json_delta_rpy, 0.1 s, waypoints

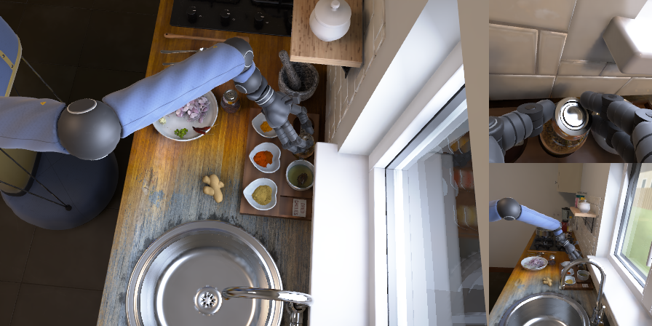R 1105 -92 1004, 71 -30 -63, -22 -95 21, 33, tips 0 -29 176, 15 20 176, -15 33 179. Base. Camera 944 -640 2214, -1 35 -94, 100 9 2

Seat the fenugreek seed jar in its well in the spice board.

{"arm": {"position": {"x": 0.8, "y": -0.2, "z": -11.4}, "rotation": {"roll": -0.1, "pitch": 0.1, "yaw": 0.6}, "grip": 0.12, "thumb": {"thumb_x": 0.0, "thumb_y": 0.5, "thumb_z": -0.5}, "index": {"index_x": 0.0, "index_y": 0.2, "index_z": 0.0}, "middle": {"middle_x": 0.0, "middle_y": -1.5, "middle_z": -0.5}}, "base": {"forward": -0.7, "left": -0.1, "turn_left": 0.0}}
